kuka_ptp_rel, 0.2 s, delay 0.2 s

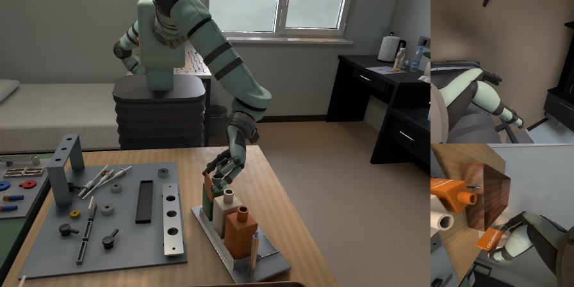R joints 36 117 -90 94 -145 84 -127, 70 -767 1102, -72 -14 -68, 13 -99 6, 31, tips 13 8 105, 13 67 105, 5 37 53. L joints -48 28 -20 104 97 -8 72, 145 240 811, 82 -57 -10, -7 -27 96, 81, tips 13 10 103, 18 -89 104, 3 -90 105. Torso joints 394. Base. Camera -23 -1283 1469, 16 87 -47, 99 -16 4

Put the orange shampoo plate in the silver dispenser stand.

R: PTP_REL {A1 1.23, A2 -7.07, A3 2.48, A4 -5.45, A5 -5.24, A6 3.81, A7 -2.57}
R: GRIP(16.0)
L: PTP_REL {A1 0.05, A2 0.11, A3 -0.14, A4 0.03, A5 -0.22, A6 0.18, A7 0.21}
